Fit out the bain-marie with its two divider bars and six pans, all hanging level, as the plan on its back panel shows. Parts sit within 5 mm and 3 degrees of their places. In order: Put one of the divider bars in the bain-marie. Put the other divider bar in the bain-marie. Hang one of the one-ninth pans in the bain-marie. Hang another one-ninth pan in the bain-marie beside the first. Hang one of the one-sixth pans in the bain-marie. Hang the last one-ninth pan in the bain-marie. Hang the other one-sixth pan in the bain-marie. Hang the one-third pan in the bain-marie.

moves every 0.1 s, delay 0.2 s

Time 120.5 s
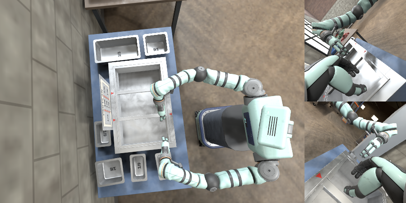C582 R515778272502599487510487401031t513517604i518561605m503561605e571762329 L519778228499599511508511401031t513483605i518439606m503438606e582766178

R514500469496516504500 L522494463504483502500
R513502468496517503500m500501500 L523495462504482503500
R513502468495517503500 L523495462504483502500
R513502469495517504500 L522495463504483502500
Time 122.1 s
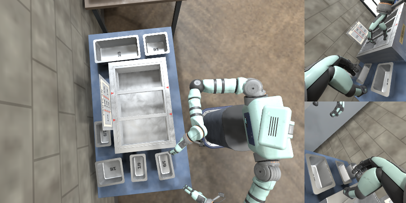C582 R534783218464591480430459442038t513514604i518565605m503565605e570776311 L554771166467593514584536459037t512486605i518436606m504435606e637784122

R509505475495517503500
R508506477496517503500
R507508478496517504500
R507514477497513504500
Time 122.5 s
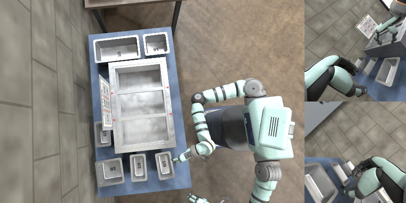C582 R538785205455588485420452465038t513514604i518565605m503565605e573780292 L557770158464593512588538470037t512486605i518436606m504435606e644784121

R505521476498508502500
R498533481498504501500e510504482
R492542489e506505492
R489541496e504507497
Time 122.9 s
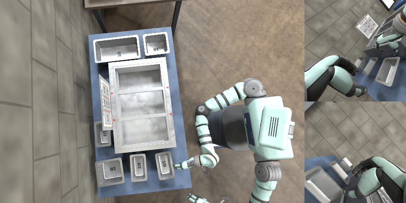C582 R540792194448585491416448483038t513514604i518565605m503565605e580783276 L557770158464593512588538470037t512486605i518436606m504435606e644784121

R491533500e503506498
R496518501e502504499
R499504501
hold
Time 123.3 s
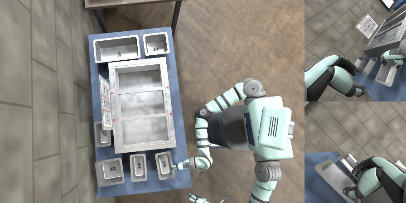C582 R535810191448585491417447485038t513514604i518565605m503565605e582786274 L557770158464593512588538470037t512486605i518436606m504435606e644784121

hold
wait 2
R501498502 L501498502
L501498503
R501498502 Le496503502
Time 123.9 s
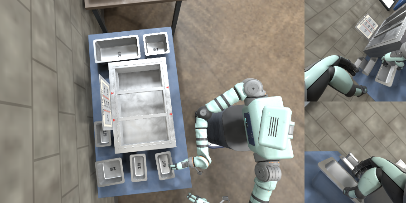C582 R535811191448585490417447485038t513514604i518565605m503565605e583787274 L557770158464593512588538470037t512486605i518436606m504435606e644784121

hold
hold
hold
R498512501e501500497
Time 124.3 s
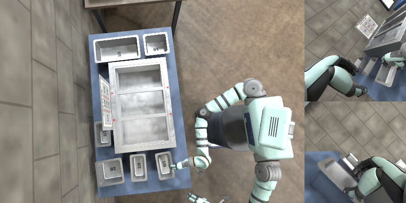C582 R535811191448585490417447485038t513514604i518565605m503565605e583787274 L557770159464593512588538470037t512486605i518436606m504435606e643785121

R496525501t500503500i500497500m500498500e500497495
R493525500501500500500t500505500i500495500m500496500e500493493
R492519500m500496500e501492492
R496510501t500504500i500495500m500496500e501495495
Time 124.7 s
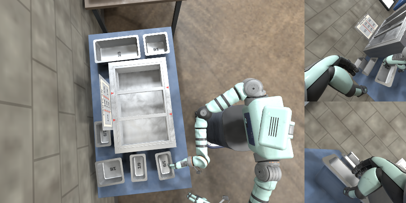C582 R534817191448585490417447485037t513515604i518564605m503564605e583786274 L557770159464593512588538470037t512486605i518436606m504435606e643785121

Rt500504500i500495500m500496500 L501498501
Rm500496500
Rt500504500i500495500m500496500
R500498501t500504500i500495500m500496500
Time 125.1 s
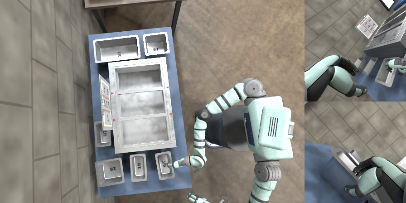C582 R531823191448585491417447484026t513520604i518557605m503559605e583784272 L557770159464593512588538470037t512486605i518436606m504435606e643785121

Rt500504500i500495500m500496500
Rt500504500i500495500m500496500
Rt500504500i500495500m500496500
Rt500504500i500495500m500495500
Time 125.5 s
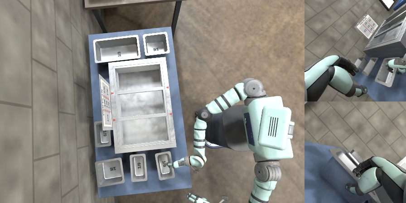C582 R531823191448585491417447484016t513525604i518552605m503554605e583784272 L557770159464593512588538470037t512486605i518436606m504435606e643785121

Rt500504500i500495500m500495500
Rt499504500i500494500m500495500
Rt499505500m500495500
Rt499500500i500499499m500495500
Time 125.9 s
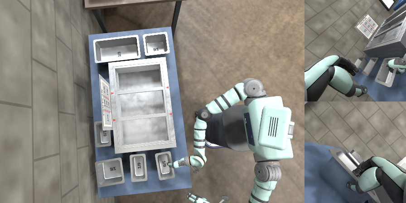C582 R531823191448585491417447484006t513529604i518546606m503549605e583784272 L557770159464593512588538470037t512486605i518436606m504435606e643785121

Rt500504498i499495498m500500499
Rt501510496i499492497m500500499
Rt502516494i499490496m500498498
Rt502516494i499489496m500497498
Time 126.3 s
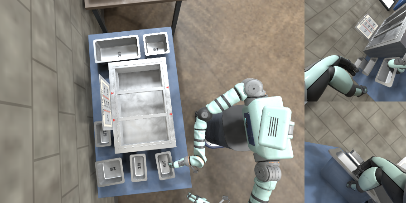C582 R531823191448585491416447484002t513530605i518544606m503544605e583784272 L557770159464593512588538470037t512486605i518436606m504435606e643785121

hold
Rt502514495m501496498
hold
hold
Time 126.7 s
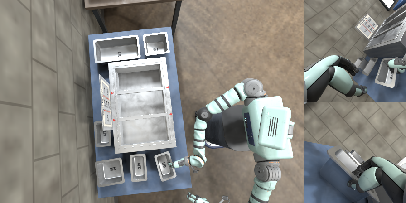C582 R531823191448585491416447484000t513532604i519542605m503545604e583784272 L557770159464593512588538470037t512486605i518436606m504435606e643785121

R502486501
R502473501499500501500
R502463501
R502455501e493481501
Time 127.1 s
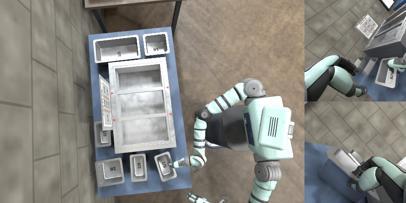C582 R531821191448585491416447484000t512531604i519542605m504545604e582784272 L557770159464593512588538470037t512486605i518436606m504435606e643785121

R502449501e493476499
R501447501e495476499
R501446501e497476498
R501448504e496477499
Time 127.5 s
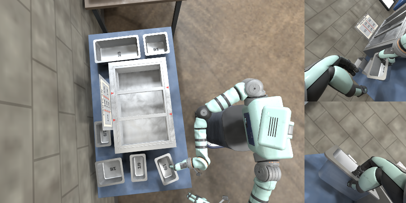C582 R532803190448585490417447485000t512531604i519542605m504545605e579776274 L557770159464593512588538470037t512486605i518436606m504435606e643785121

R500456517499501501500e492484511
R498466530499501503500e488493524
R496480542499501504500e485502535
R495495550500502504500e486510543
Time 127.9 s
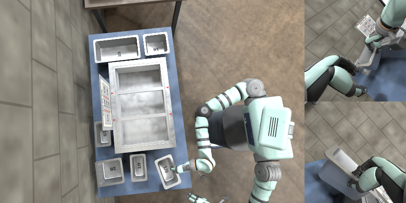C582 R532781193448585490417447485000t512531604i519542605m504545605e576767276 L557770159464593512588538470037t512486605i518436606m504435606e643785121

R494501553500502504500t504515495i498492497e489512547
R495501553500501504500e492511548
R496501553500501503500e495509549
R495502553499502503500e499507549
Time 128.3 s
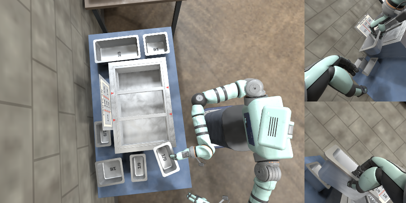C582 R529777213442581490420442487000t512531604i519542605m504545605e570770294 L557770159464593512588538470037t512486605i518436606m504435606e643785121

R494502553499502504500e502505550
R494502553500502504500e505502550
R495502553500502504500e509500551
R495501553500501504500e513498551
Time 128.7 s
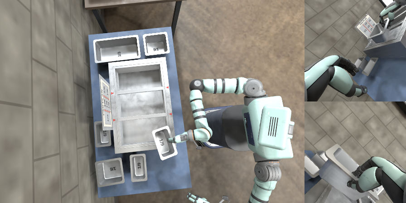C582 R526777236438578490423437489000t513531604i519542606m504545605e570773317 L557770159464593512588538470037t512486605i518436606m504435606e643785121

R495501553499501503500e517496551
R495501553499502503500e521494549
R495501552500502504500e524491547
R495501551500501504500e527490544
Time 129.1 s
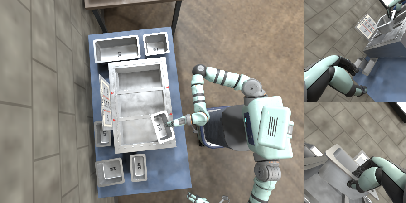C582 R524778259434574491426433490000t513531604i518542606m504545605e575772340 L557770159464593512588538470037t512486605i518436606m504435606e643785121

R495501550499501504500e530489541
R495500548499502503500e530487535
R496500540500502503500e525489526
R498499530
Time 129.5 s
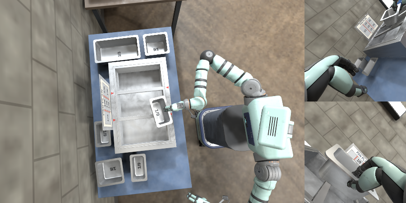C582 R521779281429570491430429492000t513531604i518542606m504545605e588767360 L557770159464593512588538470037t512486605i518436606m504435606e643785121

R499499517t504515494m500495497
R500498505500500501500
hold
hold
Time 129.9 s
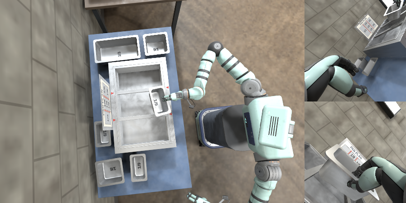C582 R519780294428569492432427493000t513531604i518542606m504545604e597763369 L557770159464593512588538470037t512486605i518436606m504435606e644785121

hold
hold
hold
R501499500
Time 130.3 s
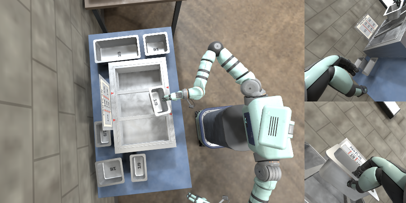C582 R519780294427568492432427493000t513531604i518542606m504544604e597763369 L557770159464593512588538470037t512486605i518436606m504435606e643785121

hold
R502498500
hold
hold
R500502500500504498500
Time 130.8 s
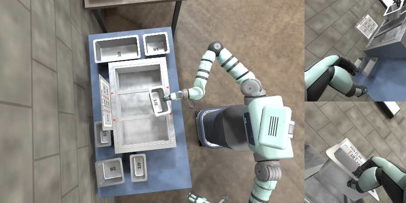C582 R519780294427568492432427493000t513531604i518542606m504544604e597763368 L557770159464593512588538470037t512486605i518436606m504435606e644785121

R499508500500508495500
R501514500500506495500
R505518500500504497500
R509518501
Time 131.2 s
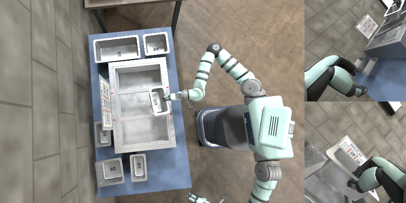C582 R519782294429571496429429497000t513531604i518542605m504544604e595765366 L557770159464593512588538470037t512486605i518436606m504435606e644785121

R511514502500500499500
R506507502500500494500e500497501
R500502501501500488500e496488498
R496500499501499484500
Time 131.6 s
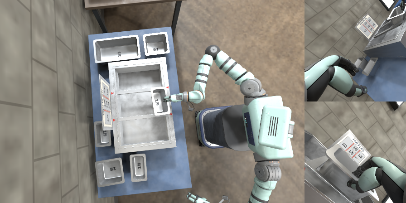C582 R522790294432573499427432499000t513531604i518542605m504544604e595770366 L557770159464593512588538470037t512486605i518436606m504435606e644785121

R494500499500499483500
R488500499500499486500
R481500498500499490500
R471501497500500495500
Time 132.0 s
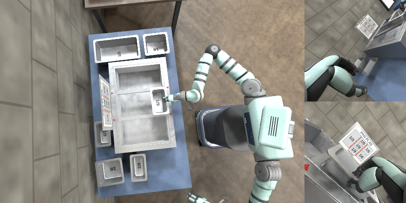C582 R521792294450586499414450498000t514531604i518542606m504544604e593764365 L557770159464593512588538470037t512486605i518436606m504435606e644785121

R462501496
R459501496e482505479
R459501496
R459501496
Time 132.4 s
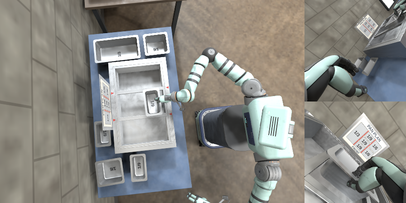C582 R508794293459591499409459498000t513531604i518542606m504544604e587765358 L557770159464593512588538470037t512486605i518436606m504435606e644785121

R458501496
R458501496
R459502496
R461501496
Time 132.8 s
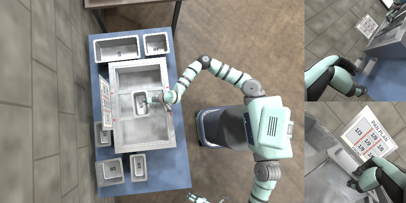C582 R489795291459591499409459498000t513531604i518542606m504544604e579767348 L557770159464593512588538470037t512486605i518436606m504435606e643785121

R463501497
R472503498e489498465
R482504498
R491501500
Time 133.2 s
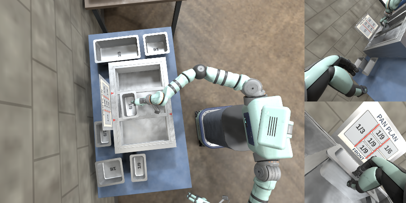C582 R471797289459591499409459498000t513531604i518542606m504544604e572768333 L557770159464593512588538470037t512486605i518436606m504435606e643785121

hold
hold
hold
hold
